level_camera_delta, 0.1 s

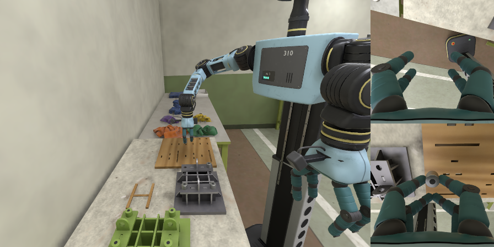R 2 432 914, 1 100 0, 1 0 100, 18, tips 18 -17 131, 19 18 131, -19 6 127, -19 -6 127. L 245 271 264, 0 100 0, -20 0 98, 63, tips 19 39 131, 19 -40 131, -19 -40 131, -19 40 131. Base. Camera 583, -1 35 94, 100 3 0

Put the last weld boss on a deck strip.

R501491427499500501484t500511496i500481493m500495497r500505498 L500500500500500500499t500500500i500500500m500500500r500500500 B500500500
